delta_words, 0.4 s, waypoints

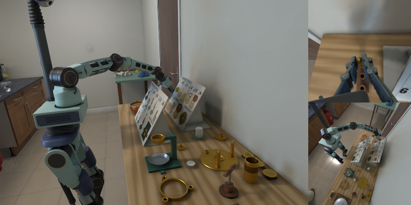R 149 470 1608, 54 79 29, 48 0 -88, 14. Base. Camera 565, -2 31 95, 100 6 0

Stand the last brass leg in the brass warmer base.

R left 11 up 160 near 33 cw 7 tipleft 2 close 14 B500500500
